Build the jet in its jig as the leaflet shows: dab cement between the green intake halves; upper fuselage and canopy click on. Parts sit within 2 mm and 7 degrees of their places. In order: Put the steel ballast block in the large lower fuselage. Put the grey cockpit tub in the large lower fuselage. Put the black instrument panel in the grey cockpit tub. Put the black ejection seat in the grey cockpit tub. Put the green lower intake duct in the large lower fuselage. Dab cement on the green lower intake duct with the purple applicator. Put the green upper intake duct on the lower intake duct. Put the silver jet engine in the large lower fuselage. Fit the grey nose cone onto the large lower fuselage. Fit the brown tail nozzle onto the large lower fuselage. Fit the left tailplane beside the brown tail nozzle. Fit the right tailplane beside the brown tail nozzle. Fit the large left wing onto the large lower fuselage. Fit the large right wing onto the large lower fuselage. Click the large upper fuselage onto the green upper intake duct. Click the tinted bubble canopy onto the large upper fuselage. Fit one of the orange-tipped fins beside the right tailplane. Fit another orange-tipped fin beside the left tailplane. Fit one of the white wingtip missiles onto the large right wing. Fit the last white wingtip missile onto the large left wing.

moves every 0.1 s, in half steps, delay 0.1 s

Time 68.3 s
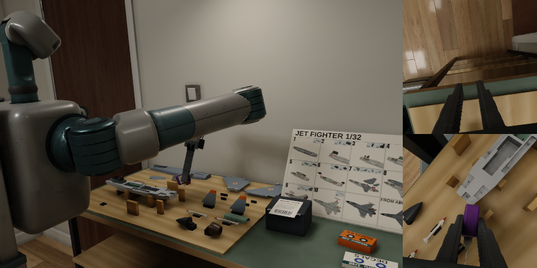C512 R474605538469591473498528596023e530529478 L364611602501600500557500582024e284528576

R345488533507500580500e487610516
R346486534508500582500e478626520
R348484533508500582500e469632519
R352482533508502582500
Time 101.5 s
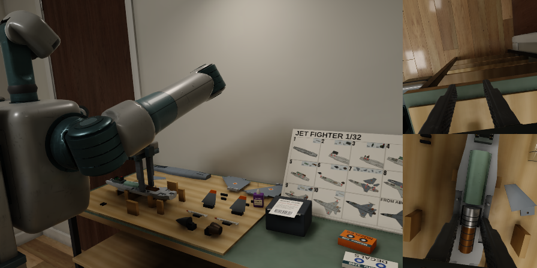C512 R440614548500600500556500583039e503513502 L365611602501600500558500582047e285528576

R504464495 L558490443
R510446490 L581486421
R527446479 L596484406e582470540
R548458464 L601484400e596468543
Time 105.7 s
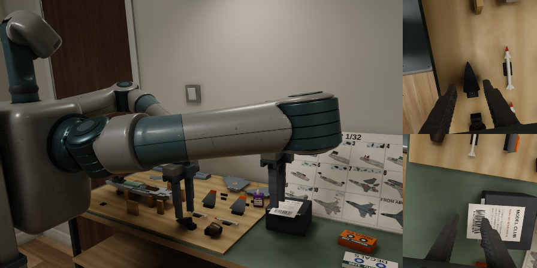C512 R550603471500600500556500583039e544527387 L480616491500600500557500582047e427523552

L498524504
L498534504
L498532501
L497528500
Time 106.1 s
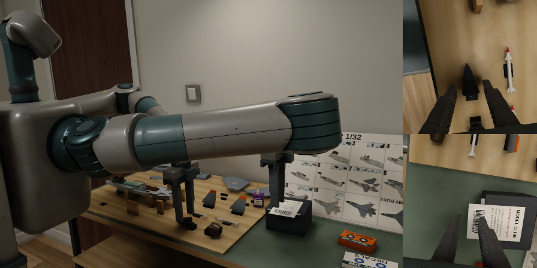C512 R550603471500600500556500583030e544527387 L480620491500600500557500582047e427525552

L497520500
L497512500
hold
hold
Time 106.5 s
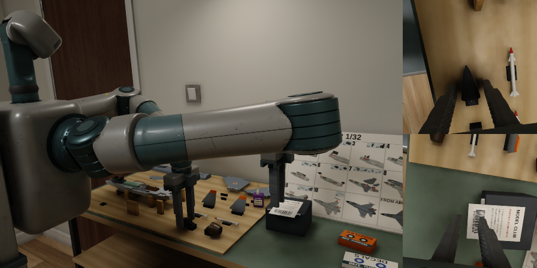C512 R550603471500600500556500583030e544527387 L480624491500600500558500582047e428528552

hold
L497498500500500500496
hold
L497498500500500500496
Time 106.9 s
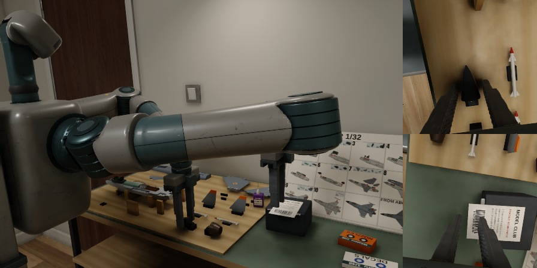C512 R550603471500600500556500583030e544527387 L480624491500600500557500582043e428528552

hold
L497498500500500500496
hold
L497498500500500500496
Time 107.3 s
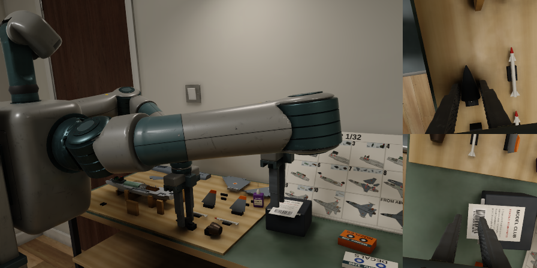C512 R550603471500600500556500583030e544527387 L480624491500600500557500582035e428528552

hold
L498498501500500500496
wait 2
L497488500
R492498503 L497474502
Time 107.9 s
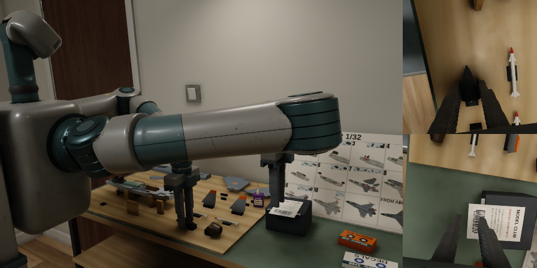C512 R550603471500600500556500583030e544527387 L480624491500600500558500582032e428528552

R474498516501500502500 L490456507
R450498533502500503500 L478448518
R420498553505500507500 L457452540
R399498568506500508500e512478560 L436462562501500502500
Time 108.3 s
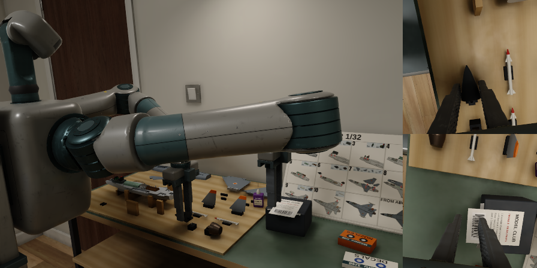C512 R547603473499600500556500583030e544526389 L479618493500600500557500582032e426525554

R387498576507500510500e513476571 L416472583e424468570
R382498580508500511500e511472578 L406474592
R382498580508500511500 L401478596
R382498580508500511500 L401480596502498503500
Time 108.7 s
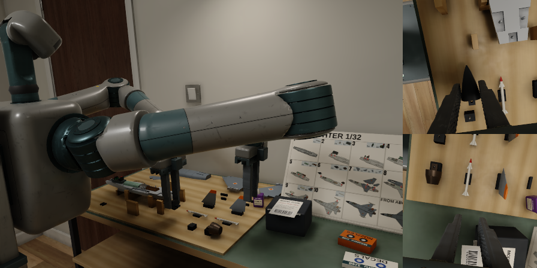C512 R530603486494600504556500583030e546522400 L467613505500600501557500582032e414519565

R382498580508500511500 L401482596
R382498580508500511500e501484599 L399482597
R381500581508500511500e496484603 L399482597e377484562
R381498581510500510500e494486607 L398484598502500503500e372486555
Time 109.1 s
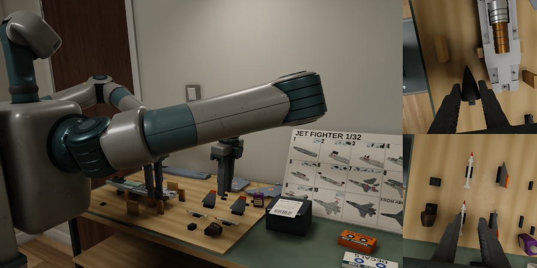C512 R510603499488599508556500583030e547519416 L451610521499600501557499582032e395515578

R381498581510500510500e490492607 L400484597e370488547
R382498580508500511500e484494609 L399484597e366494542
R382500580508500511500e479496613 L401484596e360494534
R382498580508500511500e474498613 L399482597501500502500e359498525
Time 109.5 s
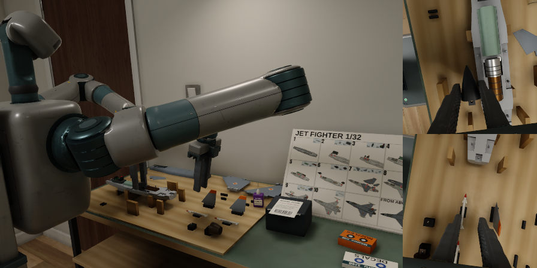C512 R490603513482598512556500583030e545516434 L434607538498600502557499582032e372513587

R382498580508500511500e469502612 L399484597e354500519
R382498580508500511500e465504610 L399484597502500503500e357504512
R382498580508500511500e459508609 L399484597e359506504
R386500577508500511500e455510607 L401486596e363510496
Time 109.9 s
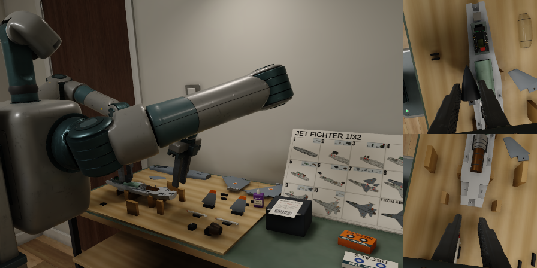C512 R471603527476596516556500583030e540515454 L417605555498600502557500582032e347513591

R397502569509500509500 L401492596e370516488
R412510559509500509500 L403500595502500503500e378522485
R439526538 L409508586e395526483
R463540524 L422512574e415526484
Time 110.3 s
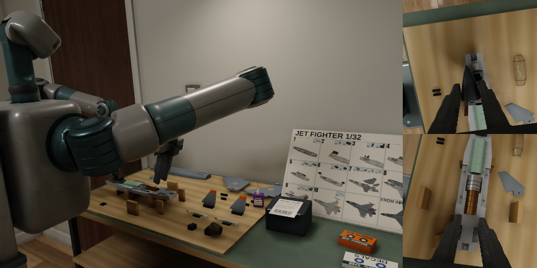C512 R453604539471594520556500583030e533516471 L401604572497600502557500582032e323515589

R484540509 L446526552
R494532502501500502500 L467538533
R500522497 L483532514
R500514497 L493518505
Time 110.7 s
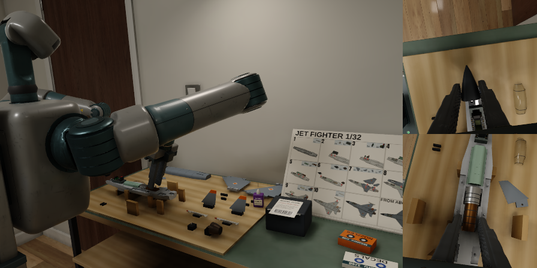C512 R448611543470593521556500583030e530521476 L390608582496600503557500582032e311520587

R500508497
R500506497
R500504497
hold
